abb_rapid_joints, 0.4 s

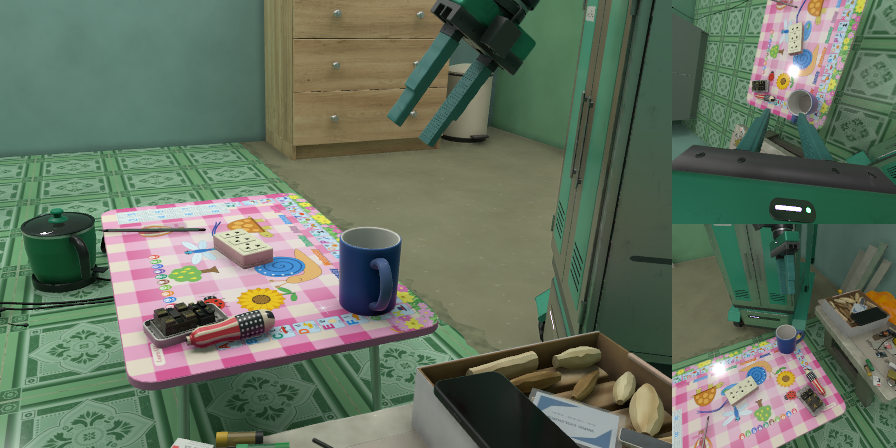R joints -75 63 -22 144 8 -47 -56, 592 213 551, 52 17 -84, -63 -59 -51, 50. Camera 522 986 700, 20 -92 -35, -97 -22 3
MoveAbsJ [-75.3,63.0,-22.4,143.5,8.2,-46.9,-56.3], vmax, fine, tool0;
g_MoveTo 50.4;

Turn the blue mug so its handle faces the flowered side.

MoveAbsJ [-69.4,63.9,-21.2,140.9,3.6,-44.5,-36.3], vmax, fine, tool0;
